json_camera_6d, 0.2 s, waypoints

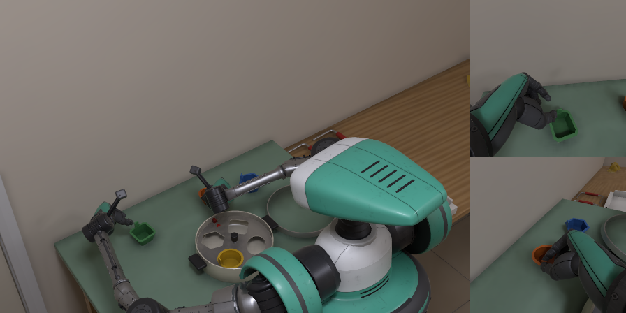R -88 121 1999, -49 34 80, 63 -50 60, 0, tips 15 39 124, 16 53 126, 6 44 72, -10 40 64, -21 39 58. L -318 181 1882, 50 29 82, 67 46 -58, 11, tips 15 -28 124, 15 -65 125, 7 -44 75, -10 -40 66, -21 -39 59. Base. Camera 2286, -2 -76 -65
{"right": {"position": [-0.088, 0.121, 1.999], "rotation": [-0.608, -0.793, -0.033, 0.625, -0.504, 0.596], "gripper": 0.000, "thumb": [0.015, 0.039, 0.124], "index": [0.016, 0.053, 0.126], "middle": [0.006, 0.044, 0.072], "ring": [-0.010, 0.040, 0.064], "little": [-0.021, 0.039, 0.058]}, "left": {"position": [-0.318, 0.181, 1.882], "rotation": [0.544, -0.838, -0.034, 0.675, 0.461, -0.576], "gripper": 0.011, "thumb": [0.015, -0.028, 0.124], "index": [0.015, -0.065, 0.125], "middle": [0.007, -0.044, 0.075], "ring": [-0.010, -0.040, 0.066], "little": [-0.021, -0.039, 0.059]}, "base": [0.000, 0.000, 0.000]}

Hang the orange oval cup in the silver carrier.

{"right": {"position": [-0.087, 0.117, 1.994], "rotation": [-0.610, -0.791, -0.040, 0.618, -0.507, 0.600], "gripper": 0.000, "thumb": [0.016, 0.050, 0.120], "index": [0.018, 0.042, 0.121], "middle": [0.006, 0.044, 0.069], "ring": [-0.010, 0.040, 0.061], "little": [-0.020, 0.040, 0.056]}, "left": {"position": [-0.318, 0.181, 1.882], "rotation": [0.544, -0.838, -0.034, 0.675, 0.461, -0.576], "gripper": 0.011, "thumb": [0.015, -0.029, 0.124], "index": [0.014, -0.065, 0.125], "middle": [0.007, -0.044, 0.074], "ring": [-0.010, -0.040, 0.065], "little": [-0.021, -0.039, 0.059]}, "base": [0.000, 0.000, 0.000]}
